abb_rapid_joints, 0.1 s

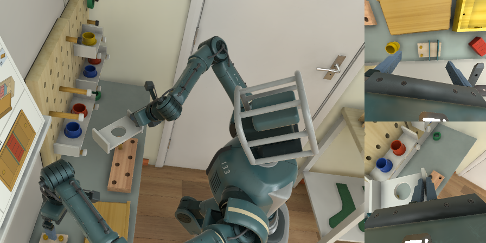R joints 132 15 -105 106 90 -95 -68, 462 -64 302, 59 -32 -74, -47 -88 1, 8. L joints 114 50 -101 80 104 -101 29, 511 328 243, 0 0 -100, 0 100 0, 110. Torso joints 250. Base. Camera 228 693 1133, 6 -69 -72, -94 -28 18
T_ROB_R: MoveAbsJ [131.6,14.6,-104.6,105.6,89.6,-94.5,-68.1], vmax, fine, tool0;
T_ROB_R: g_MoveTo 7.9;
T_ROB_L: MoveAbsJ [114.3,50.4,-100.6,79.9,103.8,-100.9,29.3], vmax, fine, tool0;
T_ROB_L: g_MoveTo 110.0;
Set_torso [250.2];
Set_base [0.0,0.0,0.0];

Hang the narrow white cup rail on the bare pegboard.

T_ROB_R: MoveAbsJ [133.3,18.9,-100.2,101.5,88.6,-91.0,-85.7], vmax, fine, tool0;
T_ROB_R: g_MoveTo 0.4;
T_ROB_L: MoveAbsJ [114.3,50.5,-100.6,79.9,103.7,-100.8,29.4], vmax, fine, tool0;
Set_base [0.2,0.1,0.0];
